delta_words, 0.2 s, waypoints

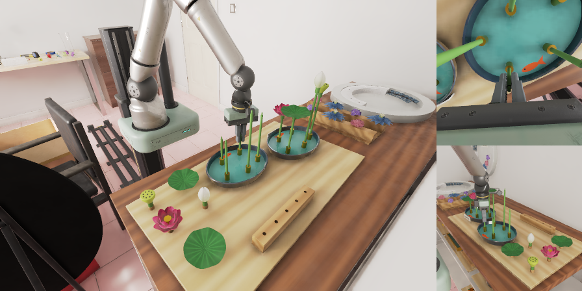R 71 432 675, 0 100 0, -95 0 -30, 7. Camera 532, -1 56 83, 100 3 0

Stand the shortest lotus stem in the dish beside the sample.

R down 16 tipaway 0 close 7
